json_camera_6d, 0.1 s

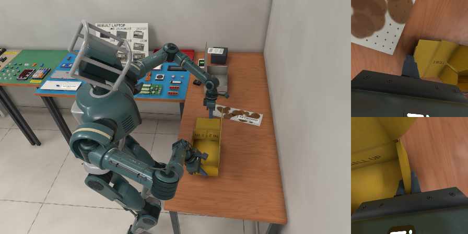R 141 268 1255, 57 64 52, -17 71 -69, 9. L 206 -1 1513, 3 86 52, -17 51 -84, 0. Base. Camera 1099, -8 -71 -70
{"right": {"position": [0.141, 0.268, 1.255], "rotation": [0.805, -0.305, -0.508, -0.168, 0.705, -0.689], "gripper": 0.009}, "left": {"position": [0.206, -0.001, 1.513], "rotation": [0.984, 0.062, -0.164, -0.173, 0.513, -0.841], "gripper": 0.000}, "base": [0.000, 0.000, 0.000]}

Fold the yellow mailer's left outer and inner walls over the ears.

{"right": {"position": [0.142, 0.274, 1.262], "rotation": [0.791, -0.317, -0.522, -0.166, 0.711, -0.683], "gripper": 0.000}, "left": {"position": [0.203, -0.001, 1.498], "rotation": [0.983, 0.069, -0.172, -0.185, 0.356, -0.916], "gripper": 0.000}, "base": [0.000, 0.000, 0.000]}
